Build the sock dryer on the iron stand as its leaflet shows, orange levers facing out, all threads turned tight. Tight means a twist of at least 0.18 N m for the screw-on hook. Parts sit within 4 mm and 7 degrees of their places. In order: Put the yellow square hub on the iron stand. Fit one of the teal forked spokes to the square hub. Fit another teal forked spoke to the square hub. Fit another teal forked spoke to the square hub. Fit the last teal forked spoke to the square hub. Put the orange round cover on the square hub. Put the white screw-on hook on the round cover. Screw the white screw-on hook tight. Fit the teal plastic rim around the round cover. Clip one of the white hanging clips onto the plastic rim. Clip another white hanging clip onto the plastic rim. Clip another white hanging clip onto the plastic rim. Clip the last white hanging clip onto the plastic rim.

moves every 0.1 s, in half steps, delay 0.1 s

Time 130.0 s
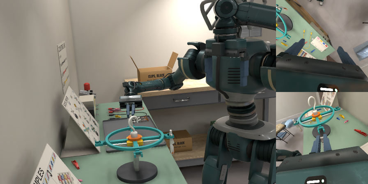C514 R483615605498539408400501503011e546598699 L562556484501600500563500422110e634522477

R503498482490492501500
R508488492490488503500e473460516
R508484496488486503500e442378543
R501498480490492499500e412342531
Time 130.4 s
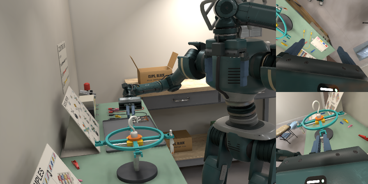C514 R484613602506531405400500494011e539587702 L562556484501600500563500422110e634522477

R500510460492494496500e406380495
R501512456492492498500e416422475
R500504472e449456479
hold
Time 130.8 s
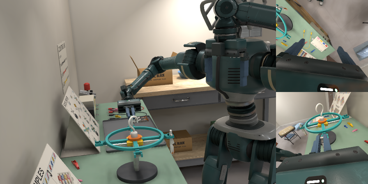C514 R484615595512526404401501488011e524570701 L562556484501600500563500422110e634522477

R500498500498500500500
hold
hold
hold
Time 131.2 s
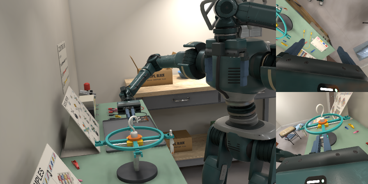C514 R484615594512525404401500488011e521568699 L562556484501600500563500422110e634522477

R502500500
hold
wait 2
R493498488502502500500
R489498479504502498500e471480484
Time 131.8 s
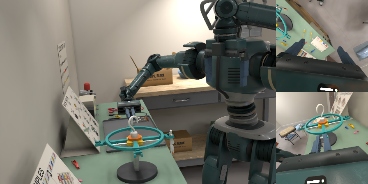C514 R485615594512525404401500488011e521568700 L562556484501600500563500422110e634522477

R493500476e469476482
R501504478
R501506486
R500508496
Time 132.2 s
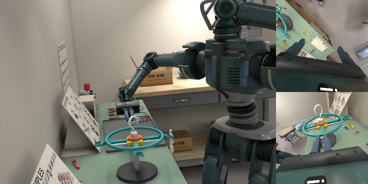C514 R483615589512527404401502488011e516564696 L562556484501600500563500422110e634522477

R500510500
R500508500
R500506502
hold
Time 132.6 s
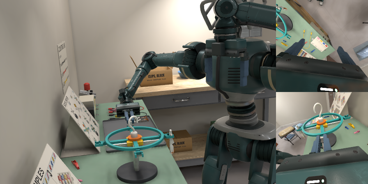C514 R483617589512527404401502488011e514563695 L562556484501600500563500422110e634522477

hold
R496494508502498502500
R493488512502496502500e504496506
R494492504
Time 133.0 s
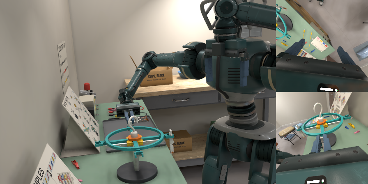C514 R483616590512527405401501487011e515563696 L562556484501600500563500422110e634522477

R501500490500498500500
R501506488
R500508494
R500508500
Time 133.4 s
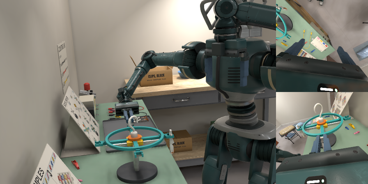C514 R483616589514527405401501486011e513562694 L562556484501600500563500422110e634521477

R500508502
hold
hold
hold
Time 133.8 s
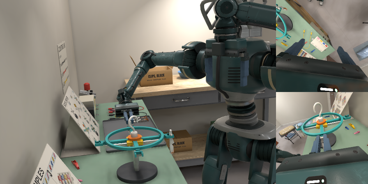C514 R483617589514527405401501486011e513562694 L562556484500600500563500422110e634521477

R502504498
R502504496
hold
hold
hold
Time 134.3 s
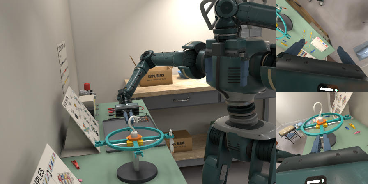C514 R483617588514527405401501486011e512562693 L562556484501600500563500422110e634521477

hold
R500500500
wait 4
R500500500500500500512
hold
hold
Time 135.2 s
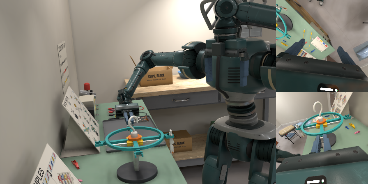C514 R483618588514527405401501486015e512562693 L562555484501600500563500422110e634521477

hold
R502502500510498501500
R502502500528498504500
R500502502542500506500
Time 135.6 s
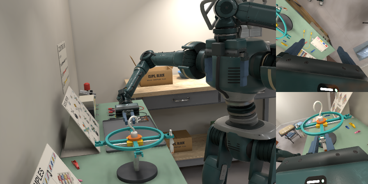C514 R483618588514530406401501485023e512562694 L562556484501600500563500422110e634521477

R498502502547502507500e502488502 Le498500500
R496504502548502507500
R498506502550500507500
R496502502557500509500
